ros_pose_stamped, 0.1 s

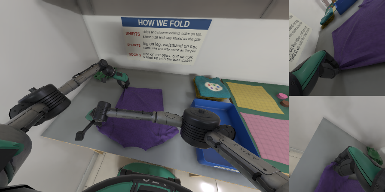R 316 305 26, 1 0 -100, 34 94 1, 0, tips 14 37 124, 20 52 126, 2 48 126, -12 47 122, -28 49 109. L 622 244 25, 8 0 -100, -24 97 -2, 0, tips 15 -41 125, 17 -55 125, 3 -50 126, -12 -47 122, -27 -49 109. Base. Head 9 43. Camera 128 13 528, 64 11 -76, 15 -99 -2
right_pose: {position: {x: 0.3159, y: 0.3049, z: 0.0261}, orientation: {x: 0.170, y: 0.985, z: 0.002, w: 0.007}}
right_gripper: {position: 0.0000}
right_thumb: {thumb_x: 0.0144, thumb_y: 0.0372, thumb_z: 0.1244}
right_index: {index_x: 0.0198, index_y: 0.0517, index_z: 0.1257}
right_middle: {middle_x: 0.0023, middle_y: 0.0477, middle_z: 0.1258}
right_ring: {ring_x: -0.0123, ring_y: 0.0466, ring_z: 0.1219}
right_little: {little_x: -0.0279, little_y: 0.0490, little_z: 0.1093}
left_pose: {position: {x: 0.6216, y: 0.2435, z: 0.0246}, orientation: {x: -0.123, y: 0.992, z: -0.004, w: 0.042}}
left_gripper: {position: 0.0000}
left_thumb: {thumb_x: 0.0146, thumb_y: -0.0408, thumb_z: 0.1246}
left_index: {index_x: 0.0166, index_y: -0.0551, index_z: 0.1254}
left_middle: {middle_x: 0.0033, middle_y: -0.0502, middle_z: 0.1261}
left_ring: {ring_x: -0.0123, ring_y: -0.0469, ring_z: 0.1220}
left_little: {little_x: -0.0273, little_y: -0.0489, little_z: 0.1091}
base: {forward: 0.0000, left: 0.0000, turn_left: 0.000}
head: {pan: 0.151, tilt: 0.751}

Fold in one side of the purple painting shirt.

right_pose: {position: {x: 0.3169, y: 0.3001, z: 0.0327}, orientation: {x: 0.166, y: 0.986, z: 0.002, w: 0.006}}
right_thumb: {thumb_x: 0.0192, thumb_y: 0.0708, thumb_z: 0.1080}
right_index: {index_x: 0.0194, index_y: 0.0331, index_z: 0.1169}
right_middle: {middle_x: 0.0048, middle_y: 0.0384, middle_z: 0.1197}
right_ring: {ring_x: -0.0123, ring_y: 0.0465, ring_z: 0.1219}
right_little: {little_x: -0.0278, little_y: 0.0496, little_z: 0.1093}
left_pose: {position: {x: 0.6221, y: 0.2417, z: 0.0271}, orientation: {x: -0.123, y: 0.991, z: -0.004, w: 0.042}}
left_thumb: {thumb_x: 0.0189, thumb_y: -0.0745, thumb_z: 0.1070}
left_index: {index_x: 0.0192, index_y: -0.0367, index_z: 0.1176}
left_middle: {middle_x: 0.0051, middle_y: -0.0387, middle_z: 0.1197}
left_little: {little_x: -0.0272, little_y: -0.0493, little_z: 0.1095}
head: {pan: 0.149, tilt: 0.750}
